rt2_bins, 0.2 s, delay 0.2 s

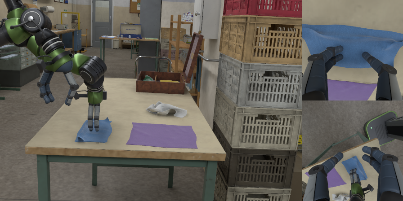R 440 -223 1033, 0 0 -100, -94 34 0, 46, tips 0 -32 146, 12 31 146, -12 31 147. L 523 7 876, 0 -1 -100, 1 100 -1, 46, tips 0 32 146, 12 -31 147, -12 -31 147. Base. Camera 675 -1201 1286, 5 97 -25, 100 -4 5

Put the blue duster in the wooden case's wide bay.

0 128 128 128 128 128 128 163 128 128 128 128 128 128 128 128 128 128 128 128 128 128 128 163 128 128 128 128 128 128 128 128 128 128 128 128
